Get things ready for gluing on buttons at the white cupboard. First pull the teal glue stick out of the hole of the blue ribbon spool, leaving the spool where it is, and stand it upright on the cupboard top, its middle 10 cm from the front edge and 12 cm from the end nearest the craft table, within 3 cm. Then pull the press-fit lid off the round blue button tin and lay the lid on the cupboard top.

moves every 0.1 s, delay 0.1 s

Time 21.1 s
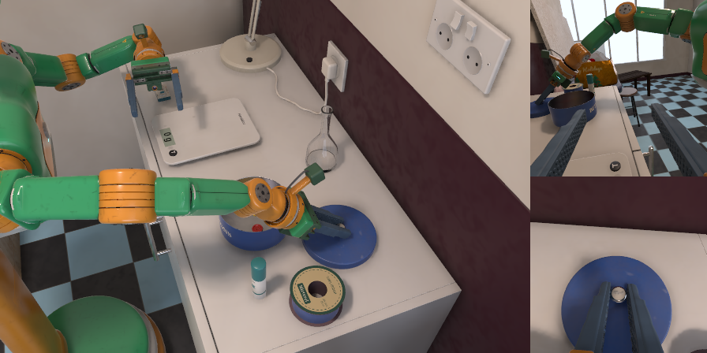C547 R536690390569567526535500406022e455622353 L445663446525507403403499475080e383671490

hold
hold
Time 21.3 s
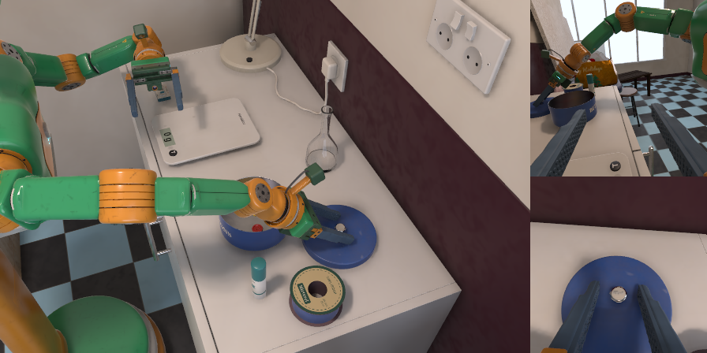C547 R536690390569567526535500406046e455622353 L445663446525507403403499475080e383671490

R497498499500500500505
R494491498
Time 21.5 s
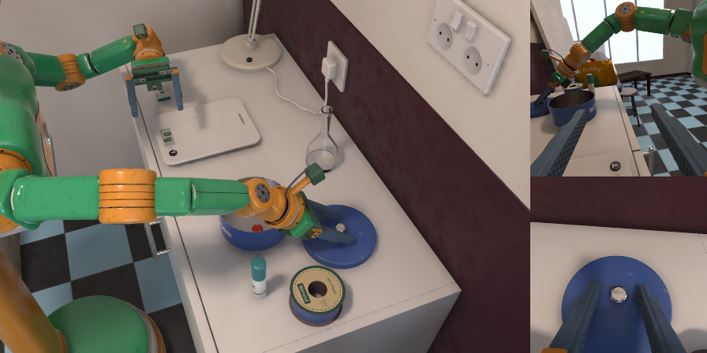C547 R536690390569567526535500406046e455622353 L445663446525507403403499475080e383671490

R490482497500500500513e494490489
R483471494499500501500e488482482
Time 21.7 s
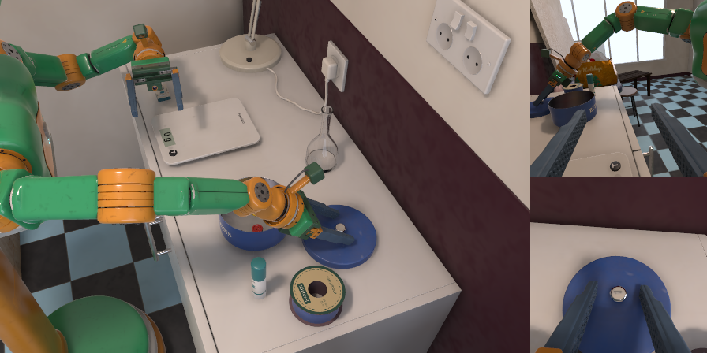C547 R535689390569567526535500406051e455621353 L445663446525507403403499475080e383671490

R476462492499500502511e483476480
R472460491
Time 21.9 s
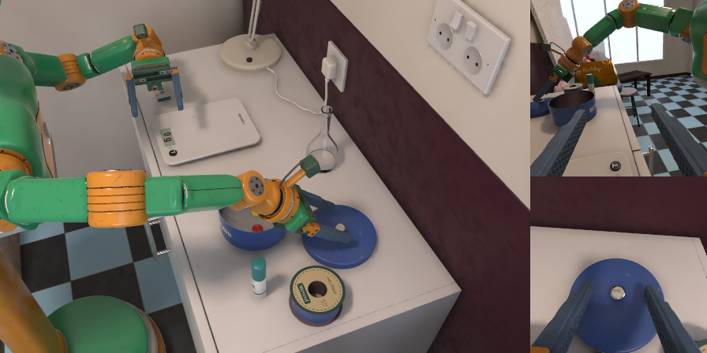C547 R532683389569568526535500406064e453617349 L445663446524507403403499475080e383671490

R472463491499499502505
R478472493
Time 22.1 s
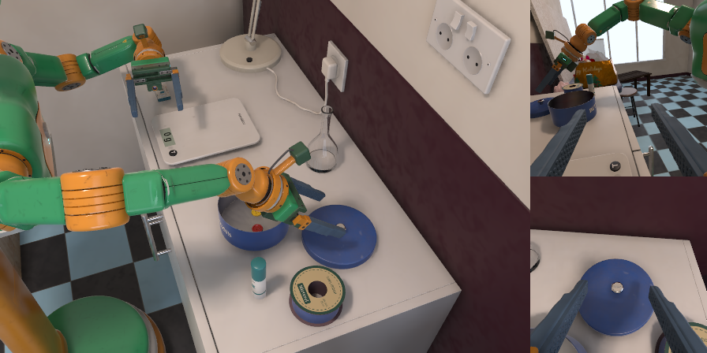C547 R527674387569568525535500406075e448612344 L445663446524507403403499475080e383671490

R485482496500500502500
R493492498500500502500
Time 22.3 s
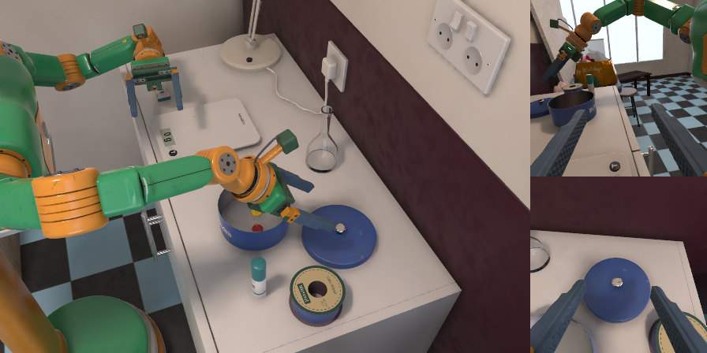C547 R523668385568569525536500407080e444609340 L445663446524507403403499475080e383671490

hold
hold
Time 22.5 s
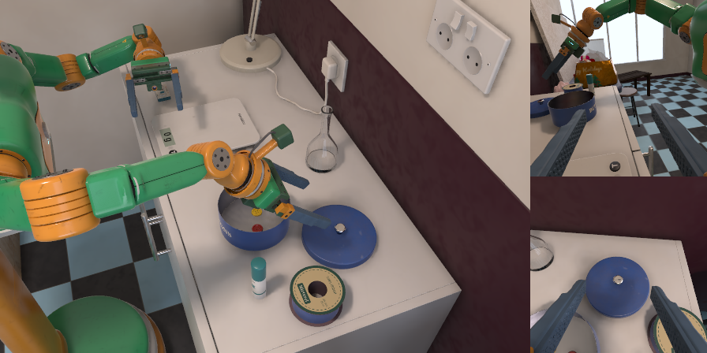C547 R521666385567570525535500406080e443608339 L445663446524507403403499475080e383671490

hold
hold
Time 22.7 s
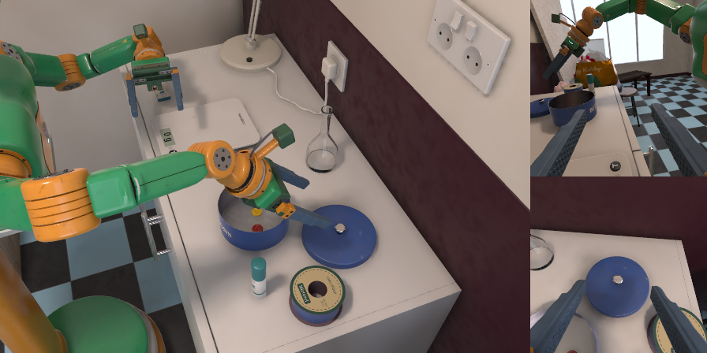C547 R521666385567570525535500407080e443608339 L445663446525507403403499475080e383671490

hold
hold
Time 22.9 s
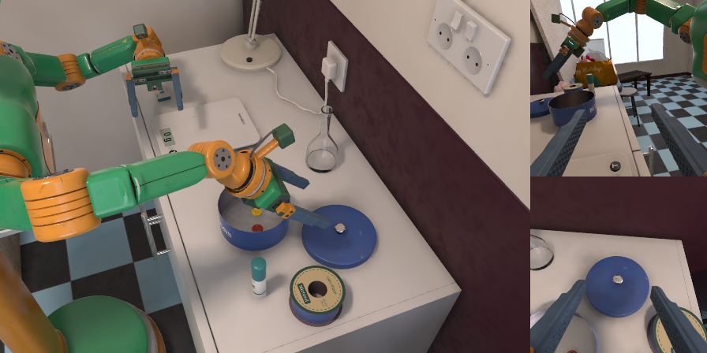C547 R521666385567570525535500407080e443608339 L445663446525507403403499475080e383671490

hold
hold
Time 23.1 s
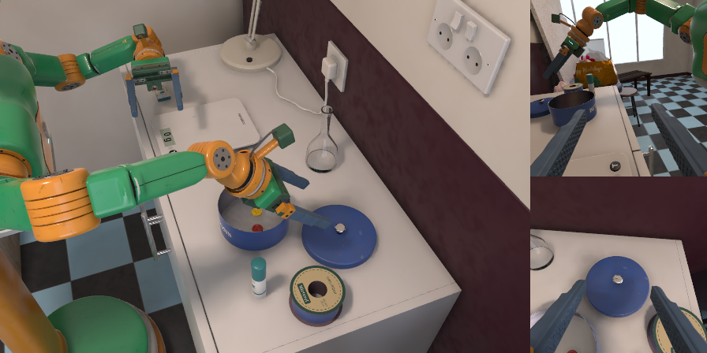C547 R521666385567570525535500406080e443608339 L445663446525507403403499475080e383671490

hold
hold
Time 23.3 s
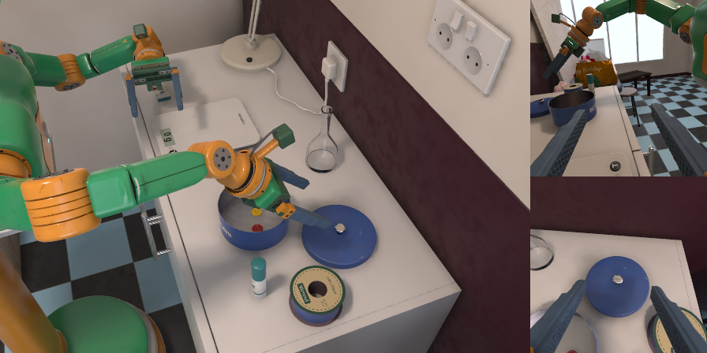C547 R521666385567570525535500406080e443608339 L445663446525507403403499475080e383671490

done
